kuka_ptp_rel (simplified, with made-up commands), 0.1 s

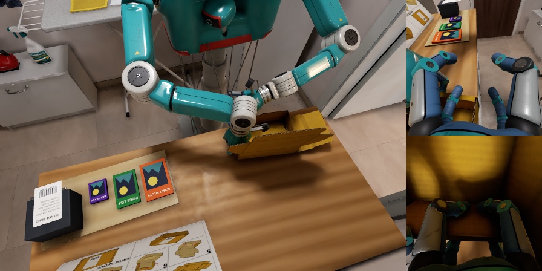R joints 68 28 -68 78 -108 86 -66, 494 -97 22, 0 1 -100, 61 -79 0, 15, tips 0 -16 119, 14 0 119, 0 12 118, -11 0 118. L joints 52 30 -68 99 -85 24 -91, 393 -97 95, 1 -94 -35, -78 -23 58, 67, tips 0 43 123, 42 0 123, 0 -37 123, -43 0 123. Torso joints 481. Base. Camera 781 -302 708, -47 14 -87, 30 95 -1

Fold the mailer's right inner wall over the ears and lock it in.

R: GRIP(0.5)
L: GRIP(86.0)
L: SET_middle({middle_x 0.0, middle_y -1.2, middle_z 0.0})
